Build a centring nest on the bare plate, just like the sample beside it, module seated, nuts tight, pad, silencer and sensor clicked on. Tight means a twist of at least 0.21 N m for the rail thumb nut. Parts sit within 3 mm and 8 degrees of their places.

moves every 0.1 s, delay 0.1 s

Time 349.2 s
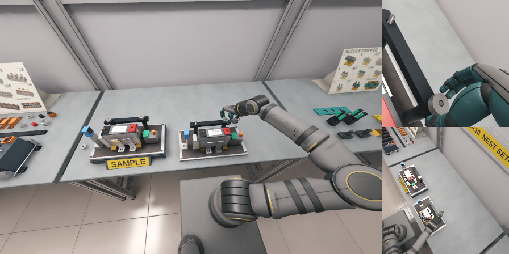C553 R546628360499600501438499578039t513514605i518565606m503565605e597586271 E494553

R500501500501431500500e502546555
R500501499501431499500
R500500499501431499500
R500500499501431499500e475512559
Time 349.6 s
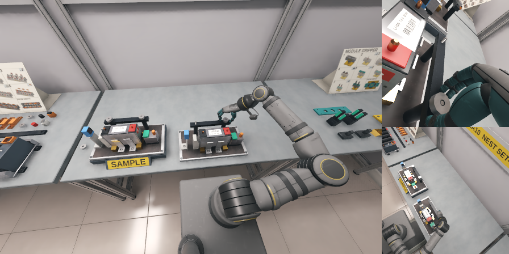C553 R546629359499600501401499511039t513514605i518565606m503565605e596599289 E494553

R500500500500431499500e468497556
R501500501500431499500e463480547
R501500501501431499500e458463540
R501499502501438499500e459460530
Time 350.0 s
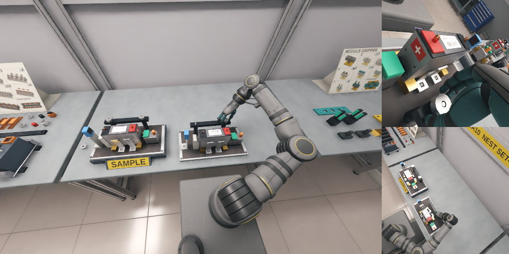C553 R547629359498600501422499437038t515514605i518565606m503565605e585595306 E494553

R501499502500458499500t497499500
R501498501
hold
R501498500501498499500
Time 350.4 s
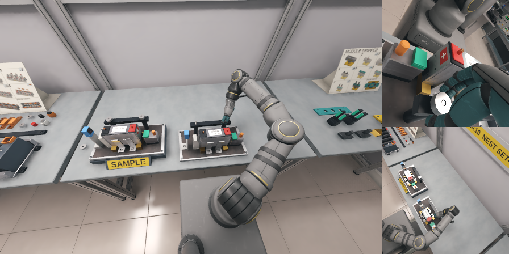C553 R547629359498600500458499409038t512514605i518565606m503565605e578588310 E494553

hold
hold
R500499500500500500500t500501500i500498500m500499500
Rt500505500i500494500m500495500
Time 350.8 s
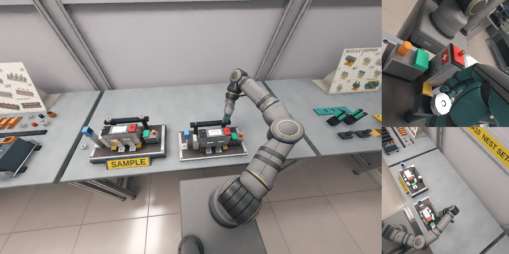C553 R547629359499600501459500409038t512514605i518565606m503564605e578588310 E494553

hold
Rt500505500i500494500m500495500
Rt500505500i500494500m500495500
Rt500504500i500494500m500495500
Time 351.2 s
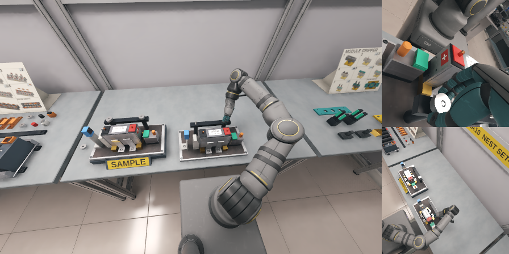C553 R547629359499600501459500409026t512519605i518558606m503558605e578588310 E494553

Rt500505500i500499500m500495500
Rt500503499i500497499m500499499
Rt501509498i500492498m500498499
Rt502516495i499488496m500496498
Rt502518495i499486496m500494498
R500500500500505500500t502518495m500494498e501495497
R500500500500513500500e503490492
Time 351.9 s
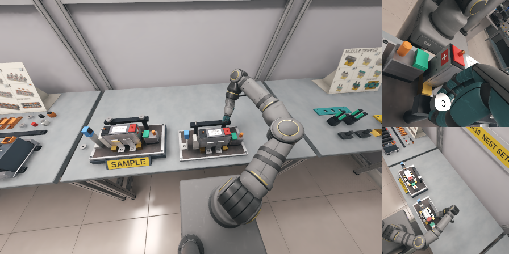C553 R547629359499600501458500409022t513521604i517556605m503556605e578588310 E494553

R500501500500529500500
R500501500500546501500
R499500500499559501500
R499500501499565501500
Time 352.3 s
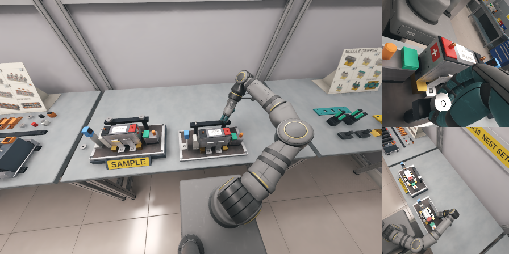C553 R547629359499600501424500435022t512521604i518556605m503556605e583583302 E494553

R499500501499567501500
R499500501499568502500
R500500501499568502500
R500500502499568502500
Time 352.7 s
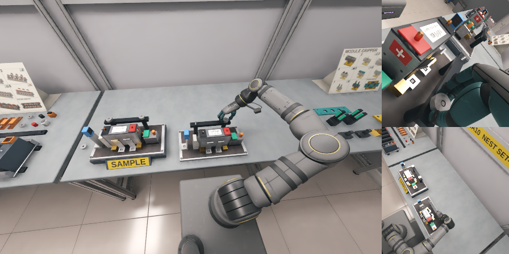C553 R546629359499600501400499506022t512521604i518556606m503555605e588575285 E494553

R500500502500567501500
R500499502500567501500
R500499502500567501500
R500498502500567502500
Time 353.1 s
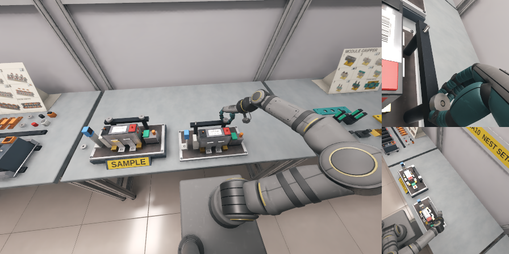C553 R546629360499600500433499574022t512521604i518556606m503555605e577559269 E494553

R500499502500563501500
R501500502500556501500e420469492
R500501501499550501500e434481499
R500502501499546501500
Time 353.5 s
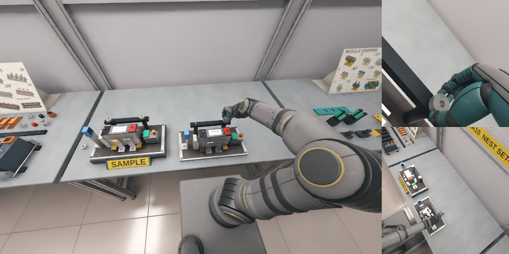C553 R547629360499600501493499600022t512521605i518555606m503555605e551546264 E494553

R500501501499545501500e467495505
R500501501500545501500
R501501501500549500500
R501501501500557500500
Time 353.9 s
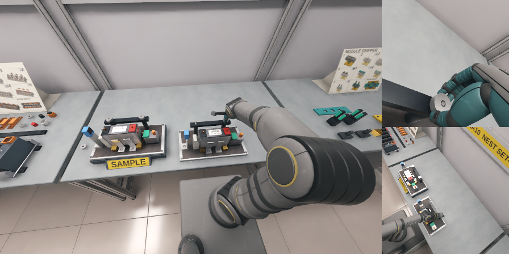C553 R546629360498600500543501590021t511521604i518555606m503555604e541545266 E494553

R502501501499563500500
R502500501499567500500e452507538
R502500501499568500500
R502499500499569499500t506519495m501497500e426524543
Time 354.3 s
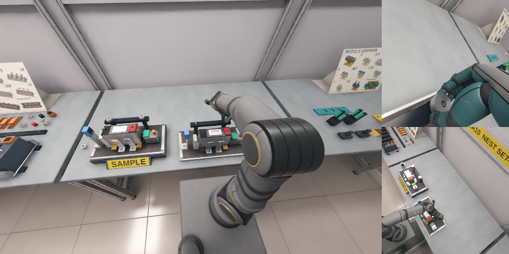C553 R547630361497600500591503541021t508521604i519554605m503555604e530546278 E494553

R501499499500556498500
R501499497500533499500t514519495
Rt517519495m500495499
R501499495t519519495
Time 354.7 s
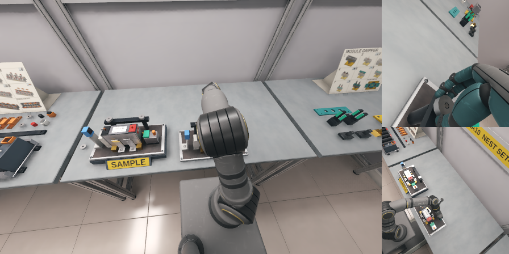C553 R547629361499600502600501495020t506522604i521552605m503557605e515552286 E494553

hold
Rt506516495
R501499494499504501500t498514495i497488495m501490497
R500499493499511501500t496515494i497484493m501488496
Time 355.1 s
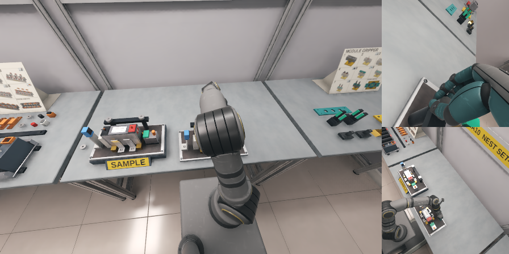C553 R547630361499600502600501493009t521532602i519550605m503556604e515553286 E494553

R500499493498518501500
R499499492498523501500t496520491m501489497
R498499493499524501500i499485494
R497499494499524501500
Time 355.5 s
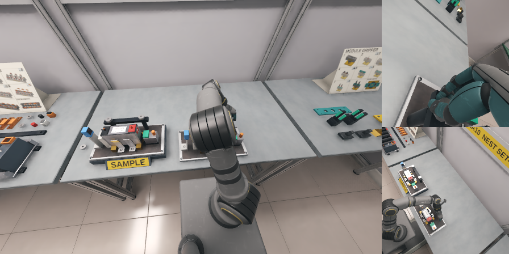C553 R548630361499600502596501472007t522532602i517548604m503554604e511556291 E494553

R497499493499524501500
R496499493499524501500i499485493
R496499493499523501500
R495499493499523502500
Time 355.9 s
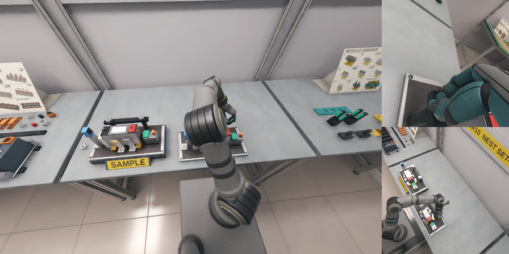C553 R548630360500600502585501448007t521531603i516548604m503554604e508561297 E494553

R494499493499523502500
R493498494499524502500
R491498495499523502500t495508496i501489495
R490498496499523502500i501490495
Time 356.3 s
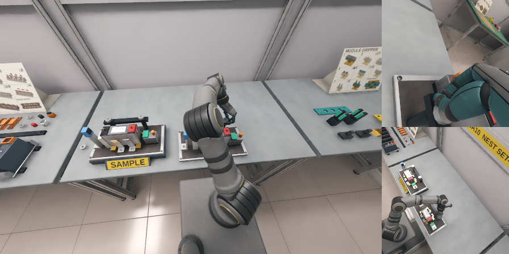C553 R549630360500600501568501427000t521542599i516543603m503551603e508565302 E494553

R490498496500521502500
R490498496500514501500t495512494i499488495m500490497
hold
hold
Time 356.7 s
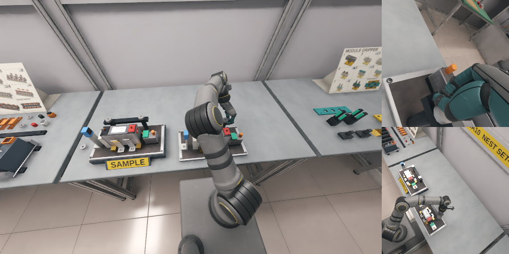C553 R549630359500600501554501416000t522541599i517543603m503551604e509568306 E494553

Rt494513494i499487494m501489497
Rm501489496
Rt495512494i499486493
Rt493507497i499491496m500494497
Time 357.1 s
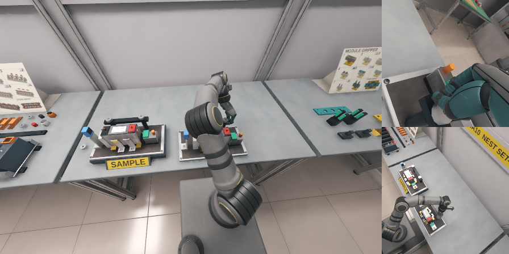C553 R549630359500600501553501415000t524542599i517543604m504550605e509568306 E494553

Rt493489503i500506500m499505499
Rt490473505i500520502m499512500
R490499500t490469505i501523501m499516500
Rt488463506i500519501m500514501
Rt484463503m500507500
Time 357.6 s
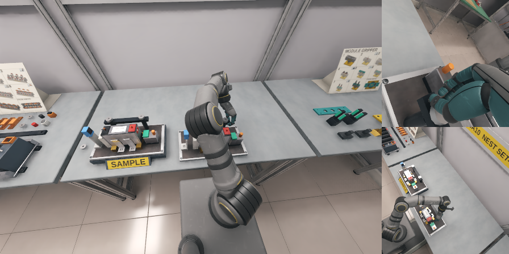C553 R548629359499600501553501415031t520521604i518565605m503565605e509568306 E494553

Rt485475498i500502500
R500498500500500501500t495496499
Rt501507501
Rt504511501
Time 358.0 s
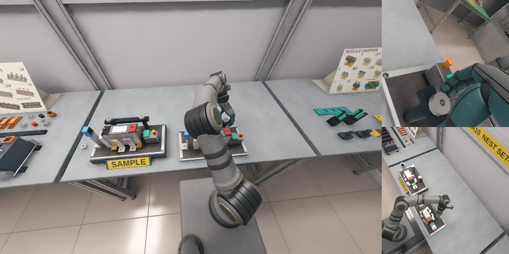C553 R547629359499600501553501415051t509504604i518567605m503567605e509568306 E494553

hold
Rt502504500
hold
hold
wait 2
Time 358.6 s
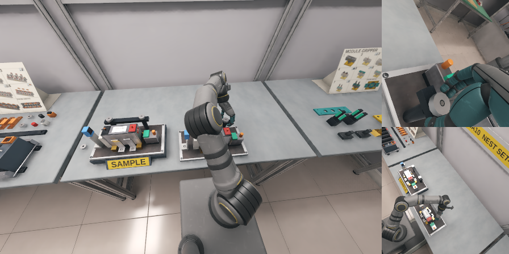C553 R547629359499600501553501415043t513511604i518567605m503567605e509568306 E494553

hold
R501499500
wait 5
R501500500500498500500
R502500501500491500500
R503500501500482500500
R502500501500472500500e496486481
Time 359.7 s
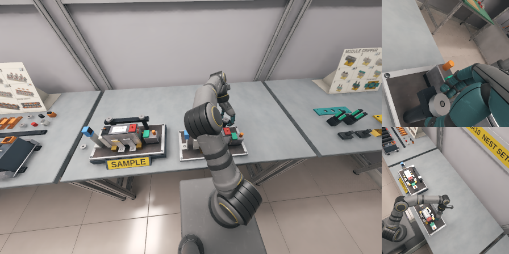C553 R547629359498600501560501420043t513511604i518567605m503567605e509567305 E494553

R501499501501465499500
R500499501501461499500
R500500501501463499500
R500500501500474500500
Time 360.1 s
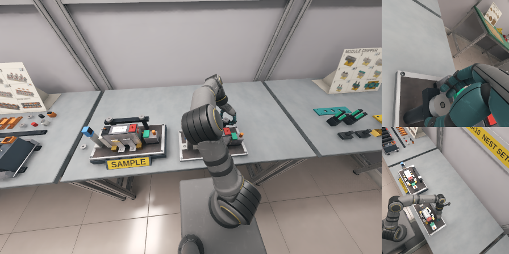C553 R548629360499600501587502450043t513511604i518567605m503567605e508561296 E494553

hold
hold
hold
hold
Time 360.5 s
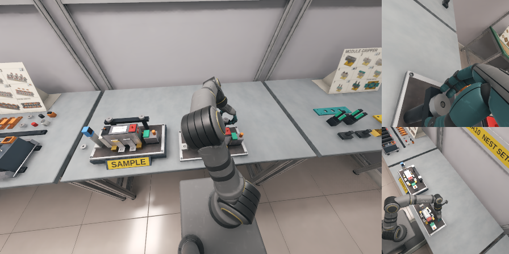C553 R548629360499600501592502461043t513511604i518567605m503567605e508559294 E494553

Rt500504500i500496500m500497500
Rt500505500i500495500m500496500
Ri500495500m500496500
Rt500504500i500495500m500496500
Rt500504500i500495500m500496500
Rt500504500i500495500m500496500
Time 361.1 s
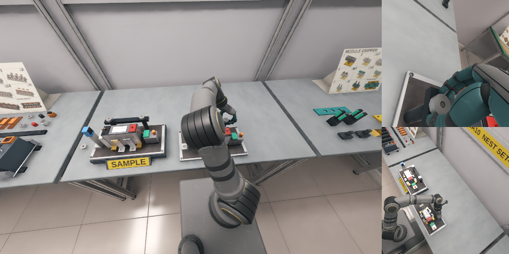C553 R548629360499600501592502461032t513517604i518561605m503562605e508559294 E494553

Rt500504500i500495500m500496500
R501500500t500499500i500495500m500496500
Ri500495500m500496500
Ri500499500m500496501
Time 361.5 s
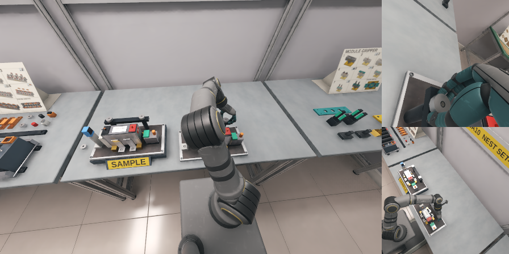C553 R548629360499600501592502461026t513518605i518556606m503557605e508559294 E494553

Rm500496501
Rm500495500
Rt500504499i500497499m500499499
Rt501515497i500489497m500496498
Rt502523494i499484495m500493497
Rt502521494i499486495m500493497
R501500500500502500500t502521494i499485495m500492497e503500501
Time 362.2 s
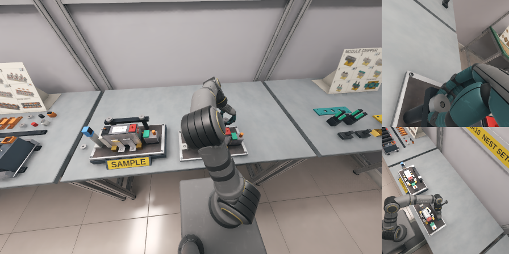C553 R548629360499600501592502461022t512519604i518554605m503553605e508559294 E494553

R501500500500509500500t502522494e502504507
R501500500500516500500i499484495m501492497
R500500500500521500500t503523493i499484494
R500500500500522500500t504524493
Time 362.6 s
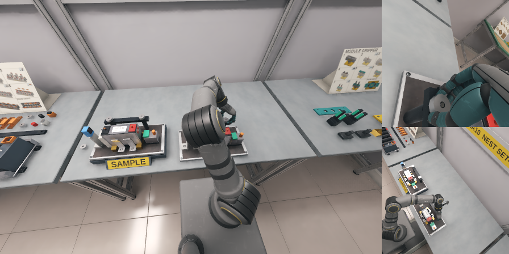C553 R548629359499600501586501448021t511519604i518553605m503553605e508561296 E494553

R500500499500522501500t504525492i499484494
R500500499499522501500
R500500499499522501500i498483493e504509516
R500500499499522500500t505526491
